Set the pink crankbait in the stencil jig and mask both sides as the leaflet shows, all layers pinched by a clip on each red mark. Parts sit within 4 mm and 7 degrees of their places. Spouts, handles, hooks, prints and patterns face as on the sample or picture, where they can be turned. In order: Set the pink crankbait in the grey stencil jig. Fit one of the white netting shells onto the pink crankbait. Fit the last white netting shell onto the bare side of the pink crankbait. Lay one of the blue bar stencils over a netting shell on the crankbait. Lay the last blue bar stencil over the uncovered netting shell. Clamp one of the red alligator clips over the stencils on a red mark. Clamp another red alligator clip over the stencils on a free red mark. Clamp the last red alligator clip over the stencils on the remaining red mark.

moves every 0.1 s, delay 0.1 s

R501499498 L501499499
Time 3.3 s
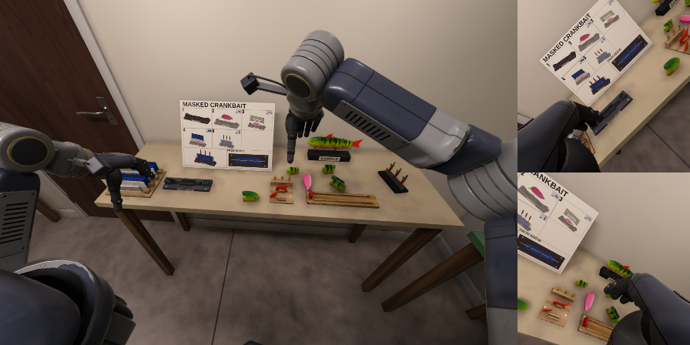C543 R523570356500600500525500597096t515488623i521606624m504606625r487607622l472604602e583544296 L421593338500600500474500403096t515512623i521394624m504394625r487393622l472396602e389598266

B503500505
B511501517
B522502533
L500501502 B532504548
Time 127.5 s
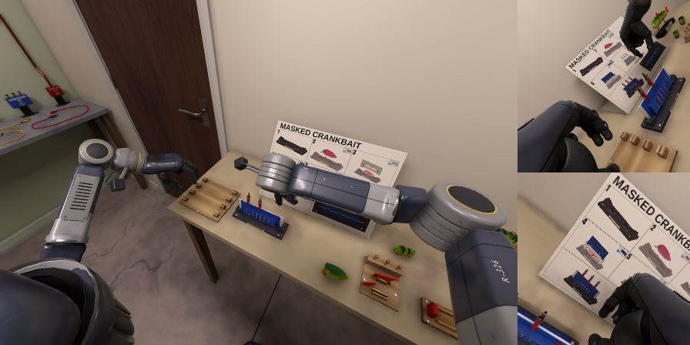C543 R522615349500600503549498587012t515527624i515566626m506543574r490541566l479539560e583567298 L443611362531594514415534460030t515476624i524431625m506430625r490460566l479461560e400607279

R551501485500510500500e536503479
R551502484499509500500e534503477
R551501483499510500500e532503475
R550501482500510499500e531502473
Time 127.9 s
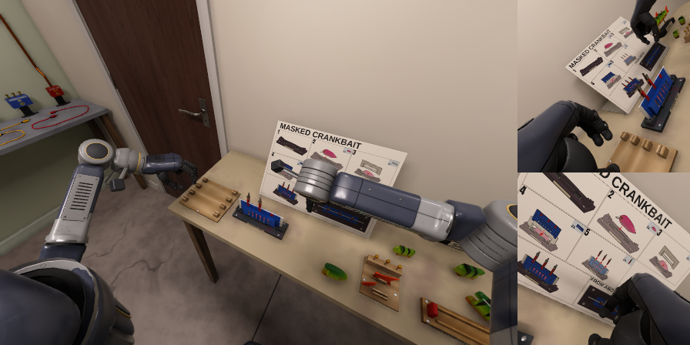C543 R544616343500600503562498579012t515527624i515566626m506543574r490541566l479539560e600569289 L443612362531594515415534460030t515476624i524431625m506430625r490460566l479461560e400607279

R550501482500510499500e531501470
R550501481499510500500e530501467
R550501480499510500500e526501466
R549501480500510500500e524501464
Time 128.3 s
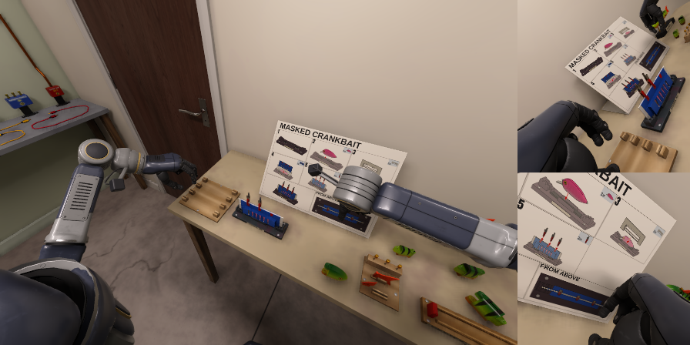C543 R566616336500600502573498568012t515527624i515566626m506543574r490541566l479539560e614569275 L443611362531594514415534460030t515476624i524431625m506430625r490460566l479461560e399607279

R549502479500510500500e522501462
R549502478500510500500e519500461
R548501478500510500500
R548501478499510500500
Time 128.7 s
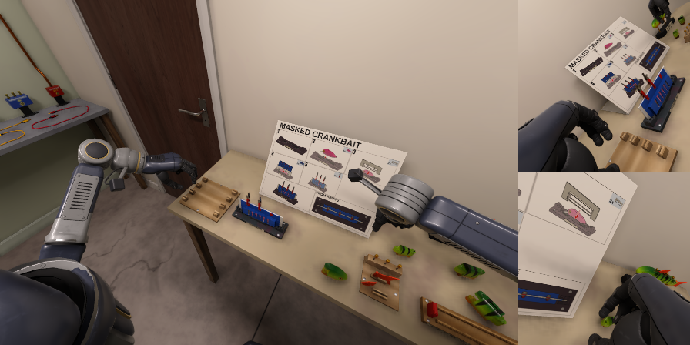C543 R588617327500600502583499556012t515527624i515566626m506543574r490541566l479539560e624569258 L443611362531594514415534460030t515476624i524431625m506430625r490460566l479461560e399607279

R548501477499510499500e510501462
R548501476500511499500e508497462
R547501476500511500500e506497462
R547501475500510500500e503499463
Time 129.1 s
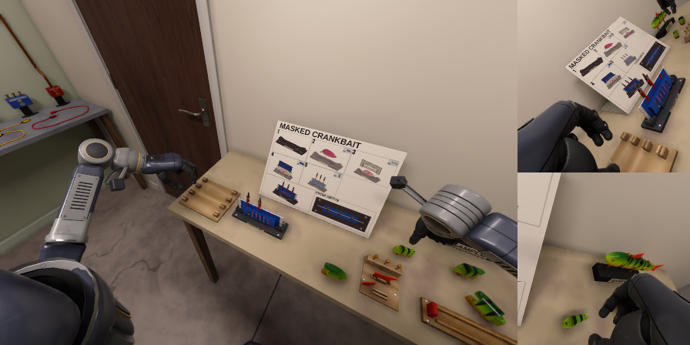C543 R609618317501600501590499543012t515527624i515566626m506543574r490541566l479539560e629570240 L443611362531594515415534460030t515476624i524431625m506430625r490460566l479461560e399607279

R547501474500510500500e501500464
R546501474500510500500e499501467
R545501474500510500500e498499469
R545501473500510500500e497498471
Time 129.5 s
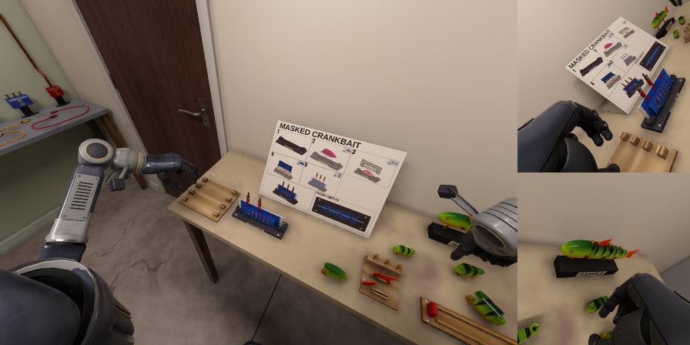C543 R630618307500600501596500528012t515527624i515566626m506543574r490541566l479539560e630570224 L443611362531594515415534460030t515476624i524431625m506430625r490460566l479461560e399607280

R545501472500510499500e496499474
R545501472500510499500e495502478
R544501471500510500500e495501481
R544501471500511500500e496499485
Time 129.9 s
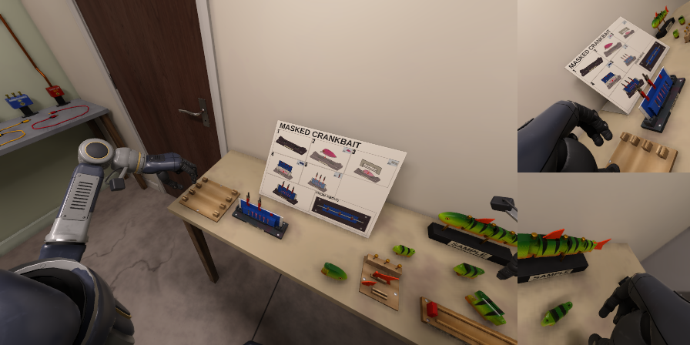C543 R650619295501600501599499513012t515527624i515566626m506543574r490541566l479539560e628570212 L443611362531594515415534460030t515476624i524431625m506430625r490460566l479461560e399607280

R544501470500511500500e496499486
R543501470500510500500e496499487
R542501469500510499500e497499491
R541501467500510499500e497501492
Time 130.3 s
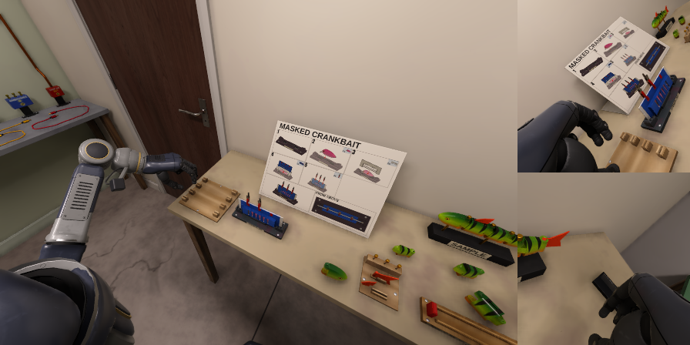C542 R669620282500600500600500497012t515527624i515566626m506543574r490541566l479539560e626569205 L443611362531594515415534460030t515476624i524431625m506430625r490460566l479461560e399607280

R540501466500510500500e498499494
R540501465500510500500
R540501465500510499500
R538501467500510499500
